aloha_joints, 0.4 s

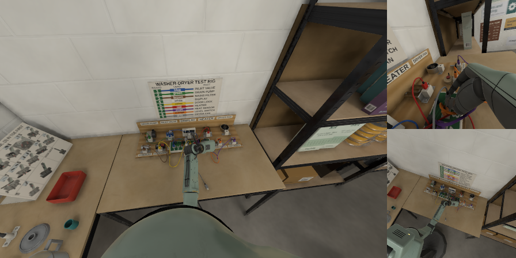R joints 17 13 86 -42 -61 111, 668 -305 882, 68 -19 -71, -26 -96 0, 1, tips 20 42 147, 21 72 150, 8 54 76, -13 51 67. Torso joints 685. Base. Head -17 46. Camera 106 -24 1667, 67 -20 -72, -29 -96 0
[0.299, 0.233, 1.503, -0.726, -1.073, 1.945, 0.01, 0.020, 0.042, 0.147, 0.021, 0.072, 0.150, 0.008, 0.054, 0.076, -0.013, 0.051, 0.067, 0.685, 0.000, 0.000, 0.000, -0.296, 0.800]

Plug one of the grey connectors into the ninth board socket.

[0.297, 0.237, 1.478, -0.734, -1.060, 1.959, 0.00, 0.022, 0.063, 0.140, 0.025, 0.050, 0.141, 0.008, 0.054, 0.076, -0.013, 0.051, 0.067, 0.685, 0.000, 0.000, 0.000, -0.296, 0.801]
